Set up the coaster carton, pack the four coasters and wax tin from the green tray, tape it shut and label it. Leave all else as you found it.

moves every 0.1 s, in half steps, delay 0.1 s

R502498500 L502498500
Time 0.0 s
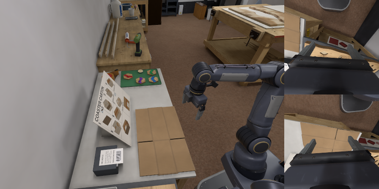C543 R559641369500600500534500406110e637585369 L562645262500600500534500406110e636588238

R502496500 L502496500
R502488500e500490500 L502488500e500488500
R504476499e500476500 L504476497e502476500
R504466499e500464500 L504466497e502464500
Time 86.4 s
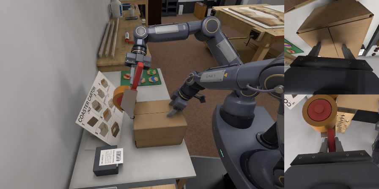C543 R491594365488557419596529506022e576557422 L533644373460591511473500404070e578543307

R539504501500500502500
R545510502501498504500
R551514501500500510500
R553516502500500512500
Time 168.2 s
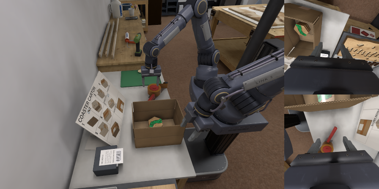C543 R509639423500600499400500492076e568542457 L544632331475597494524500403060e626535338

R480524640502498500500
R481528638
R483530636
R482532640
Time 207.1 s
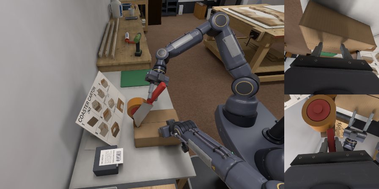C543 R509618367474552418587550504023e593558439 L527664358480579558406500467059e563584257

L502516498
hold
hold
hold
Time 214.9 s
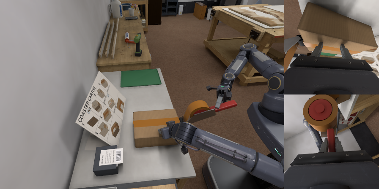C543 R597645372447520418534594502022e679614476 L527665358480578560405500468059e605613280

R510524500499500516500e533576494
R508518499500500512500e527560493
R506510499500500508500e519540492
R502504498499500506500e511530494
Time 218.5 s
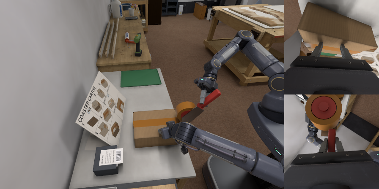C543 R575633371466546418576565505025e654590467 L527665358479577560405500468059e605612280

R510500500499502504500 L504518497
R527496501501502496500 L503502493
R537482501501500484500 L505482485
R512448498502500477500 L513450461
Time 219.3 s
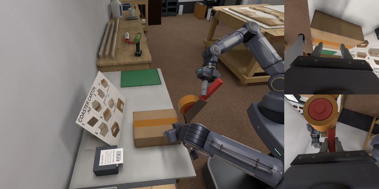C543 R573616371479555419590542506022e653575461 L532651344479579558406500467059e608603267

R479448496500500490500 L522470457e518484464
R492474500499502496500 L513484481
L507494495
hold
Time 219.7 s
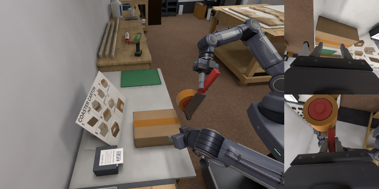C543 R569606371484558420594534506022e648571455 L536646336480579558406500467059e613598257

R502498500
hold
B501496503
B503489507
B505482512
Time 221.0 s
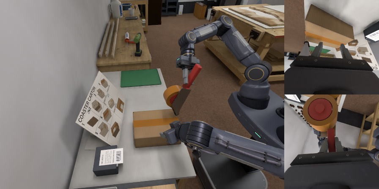C543 R552606382496558418592535520022e616571477 L525645342471579555412500453059e613598277

B521436544
B521435544
B521433545
B522432546
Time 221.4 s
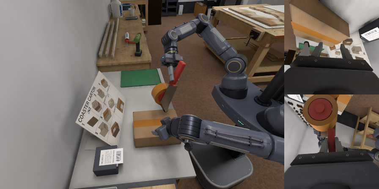C543 R536607389507557418588534532022e588571492 L515646346464579550419500442059e611598293

B522434545
B520438542
B520438542
B518444538
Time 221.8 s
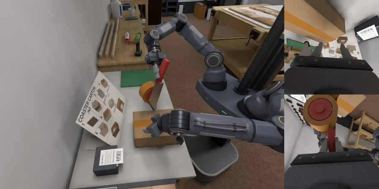C543 R519606394518557420583534544022e556571503 L504646349457579545428500431059e607598309

B517447536
B515453532
B513457528
B511465523
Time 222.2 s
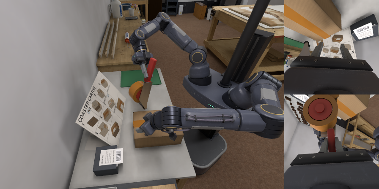C543 R505607396527557423578534553022e530571509 L495646350453579540436500423059e602598321

B509472519
B506479515
B504486510
B502493504
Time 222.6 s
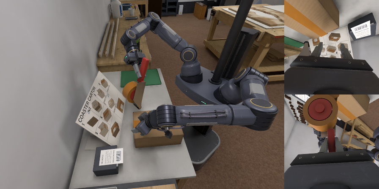C543 R497607397532557425574534557022e516571511 L490646350451579537440500420059e598598328

hold
hold
hold
hold
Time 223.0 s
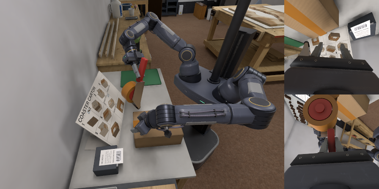C543 R497606397532558425574535558022e514571511 L490645350450579537441500419059e598598329

R501498508509506496500
R501500518524514489500
R501502528542522484500
R501504536557530477500
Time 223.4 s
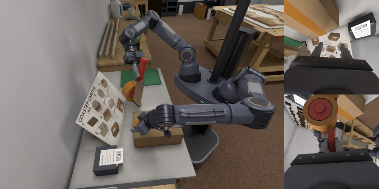C543 R496607399531563429578525557022e516567510 L489646350450579537441500419059e598598329

R500504541562534474500
R500504545564536474500
R501508549565536476500
R501512549565538480500
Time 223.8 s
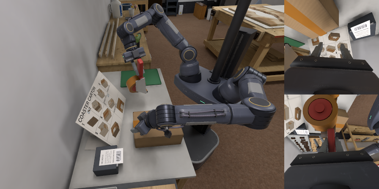C543 R496609408532584457591485538022e520557499 L490646350450579537441500419059e598598329

R501522551566538481500
R500532555568540485500
R501548557570540491500
R501562557569540497500
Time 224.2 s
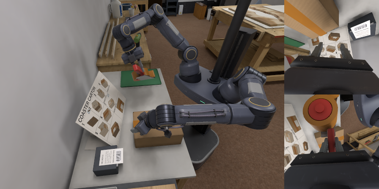C543 R496614419538592492592462496022e519556488 L490646350450579537441500419059e598598329

R499580561570540505500e471526457
R499594559567536510500
R498608555561532511500
R498610545549526511500
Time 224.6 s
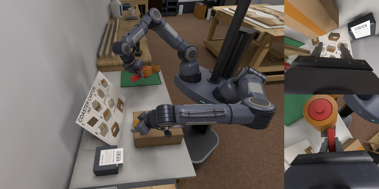C543 R495631432539588527585477452022e514560480 L490645350450579537441500419059e598598329

R500612533536518507500
R502618522525512505500
R502620512515506503500e459574465
R503612504
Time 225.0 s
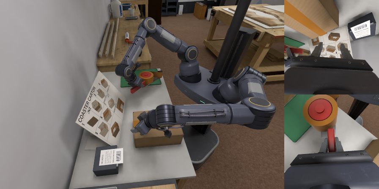C543 R494658439539581545577498436022e506571472 L490646350450579537441500419059e598598329

R502586502
R502558502
R504526499
hold
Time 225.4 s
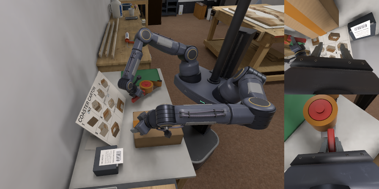C543 R494678440538580546577500436022e501582468 L490646350450579537441500419059e598598329

hold
R502494502504500497500
hold
R502496502504500497500
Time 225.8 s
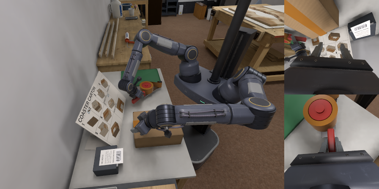C543 R495679439539580546577500436022e500583467 L490645350450579537441500419059e598598329

hold
R502498500
R500508498504502499500
R499518496506502497500
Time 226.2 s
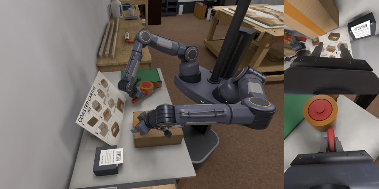C543 R495679439539579546576500436022e500584467 L490646350450579537441500419059e598598329

R497530496
R497536496504500497500
R500530500
R502518502502500500523
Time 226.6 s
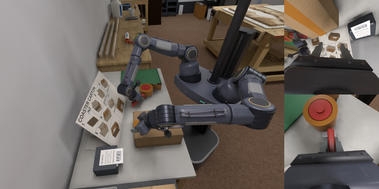C543 R494686438541578547576500435022e499590464 L490646350450579537441500419059e598598329

hold
hold
hold
R502500500
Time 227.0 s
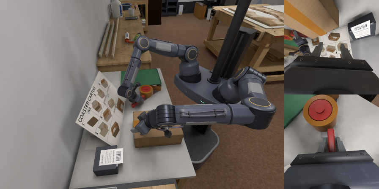C543 R494688439541578548576500435039e498591463 L490645350450579537441500419059e598598329

hold
hold
hold
R504498501495500505500
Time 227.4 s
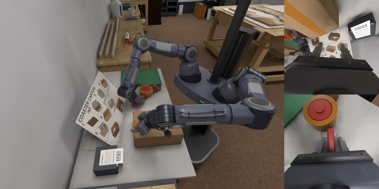C543 R494688438541578548576500435045e498592463 L490646350450579537441500419059e598598329

R505500503488498510495
R505500505481498516500
R505500507475498521500e508458551
R505500507472498524505
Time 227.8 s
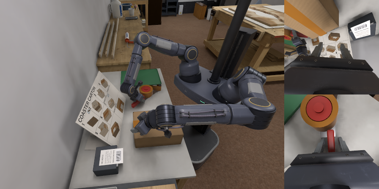C543 R494689439533586540577500436042e499587467 L490646350450579537441500419059e598598329

R505500505472498522500
R505498503477500519500
R503498504486500513500
R503498504493500505500
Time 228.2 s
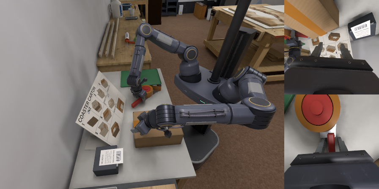C543 R495689440519595523577500436040e502577478 L490646350450579537441500419059e598598329

hold
hold
R502498500500500500460
hold
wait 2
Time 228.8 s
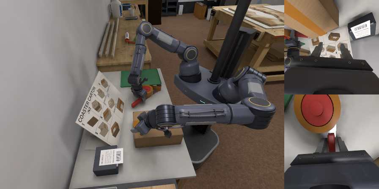C543 R495689440518596521577500437040e503576479 L490646350450579537441500419059e598598329

hold
hold
hold
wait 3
R502484500
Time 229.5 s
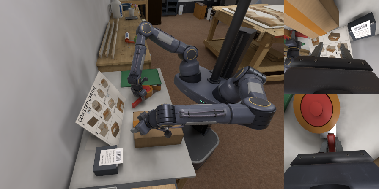C543 R495689440518596521577500436022e503576479 L490646350450579537441500419059e598598329

R500466502
R496438513500498500500
R491420528502494500500
R473432560502490500500
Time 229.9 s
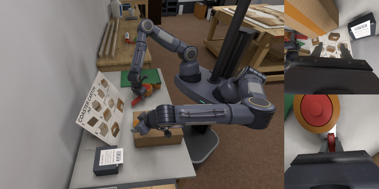C543 R495682441517596520578500437022e506571482 L490646350450579537441500419059e598598329

R456460590500486500500
R445476606500482500500e520490561
R440480603500480500500
R428484591502478500500
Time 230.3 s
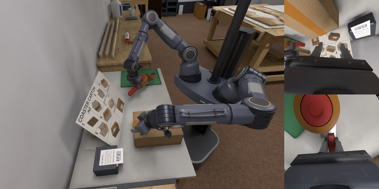C543 R486672459514597521584499446022e512564494 L490646350450579537441500419059e598598329

R413488579502476502500
R400496564502474502500
R389500549502474502500
R382504534502474502500e454566494
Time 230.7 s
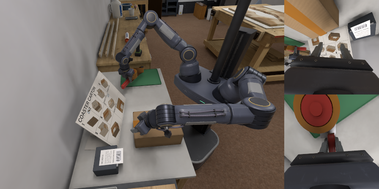C543 R467671476510597522593499462022e512567501 L490645350450579537441500419059e598598329

R382506522502472502500
R381506518502472502500
R383508516502474502500
R401518513502478502500 L504498499
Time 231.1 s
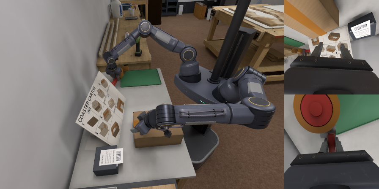C543 R441672483505597524598499483022e503582499 L489646350450579537441500419059e598598329

R420526509503482504500
R456528502503490504500
R487522498
R501510496
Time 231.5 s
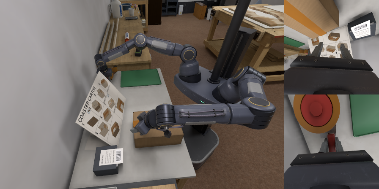C543 R423678485502597524600499495022e496599491 L489646350450579537441500419059e598598329

hold
hold
hold
R502496500504500501500
